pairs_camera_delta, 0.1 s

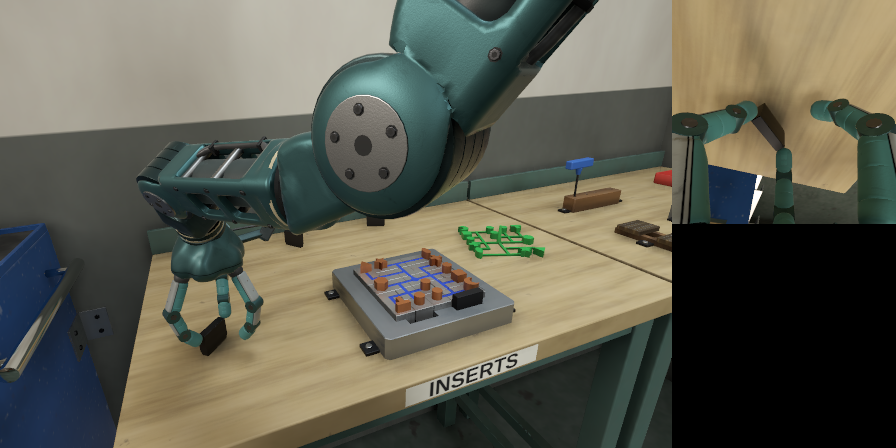R -166 146 547, 5 94 35, 17 34 -93, 60, tips 0 -39 152, 33 19 153, -33 19 152. Base. Camera 366, -5 -93 -36

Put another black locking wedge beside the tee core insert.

position x=+0 y=+5 z=+2 rotation rx=+0.1 ry=+0.0 rz=+0.1 grip=+1 thumb thumb_x=+0 thumb_y=+0 thumb_z=+1 index index_x=+0 index_y=+0 index_z=+0 middle middle_x=-1 middle_y=+0 middle_z=+0 | base forward=+0 left=+0 turn_left=+0.0
